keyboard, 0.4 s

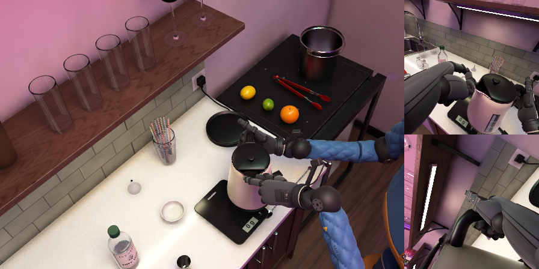R 46 1081 833, -82 -21 -54, -55 3 83, 0, tips 69 95 79, 24 34 68, 6 36 58, -13 39 62. L 125 1008 641, -6 70 71, 100 0 8, 0, tips 35 -78 94, 30 -110 120, 6 -40 65, -13 -38 60. Camera 1311, -5 77 63, 100 7 0

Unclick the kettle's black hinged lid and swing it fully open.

R> w1 l1 L> d13 f28 w36 q2
